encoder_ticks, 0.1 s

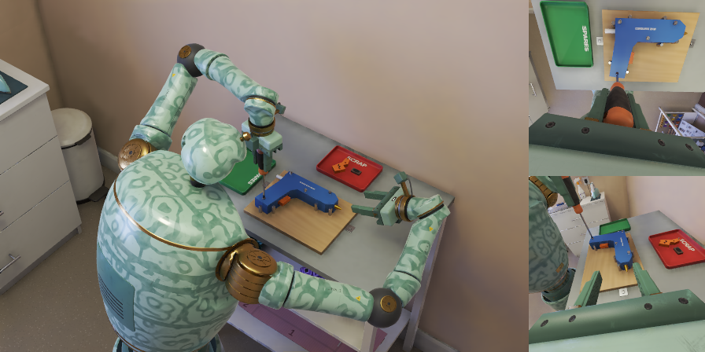R joints 83 46 -52 81 -80 105 -104, 565 -165 123, -24 88 -41, 96 27 -1, 56. L joints 140 26 -87 116 -94 112 -121, 398 61 196, 0 0 -100, 6 -100 0, 31. Torso joints 148. Base. Camera -444 -1041 1514, 43 56 -70, 79 -61 0
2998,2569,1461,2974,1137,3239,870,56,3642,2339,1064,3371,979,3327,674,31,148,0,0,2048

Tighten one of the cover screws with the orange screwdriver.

2999,2568,1460,2973,1137,3239,870,56,3644,2340,1051,3372,983,3321,332,0,147,0,0,2048
